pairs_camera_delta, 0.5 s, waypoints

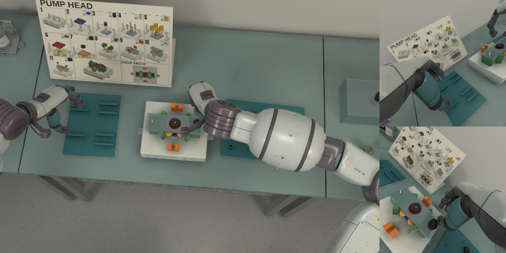R 31 -50 1383, -1 32 95, -23 -92 30, 24, tips 24 42 151, 34 86 155, 9 86 155. L -363 -33 1359, 19 38 91, -32 90 -31, 66, tips 21 -14 154, 34 -101 155, 9 -101 155. Base. Camera 1437, 1 -32 -95

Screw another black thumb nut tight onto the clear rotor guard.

R: position x=-7 y=+36 z=-11 rotation rx=+0.0 ry=+0.0 rz=-0.3 grip=+16 thumb thumb_x=-4 thumb_y=-17 thumb_z=+3 index index_x=+0 index_y=-1 index_z=+0 middle middle_x=+0 middle_y=+0 middle_z=+0 | L: position x=+0 y=+0 z=-1 rotation rx=+0.0 ry=-0.5 rz=-0.3 grip=-1 thumb thumb_x=+0 thumb_y=+0 thumb_z=+0 index index_x=+0 index_y=+0 index_z=+0 middle middle_x=+0 middle_y=+0 middle_z=+0 | base forward=+0 left=+0 turn_left=+0.0
